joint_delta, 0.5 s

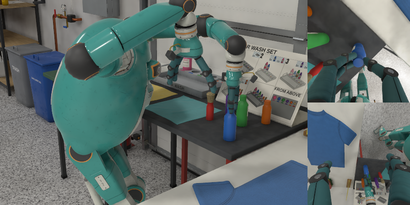R joints -48 92 97 115 -60 103 66, 289 -429 1115, 14 16 -98, -77 63 0, 126, tips 0 -75 146, 12 74 147, -12 74 147. L joints 118 15 -81 71 -81 85 -23, 456 -138 929, 0 0 -100, -23 -97 0, 15, tips 0 18 145, 12 -12 146, -12 -17 146. Torso joints 436. Base. Camera 218 -1568 1468, -3 94 -34, 100 3 -1

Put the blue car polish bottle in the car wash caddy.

L521507516497516522497485t500484493i500512495m500515495 B500500500
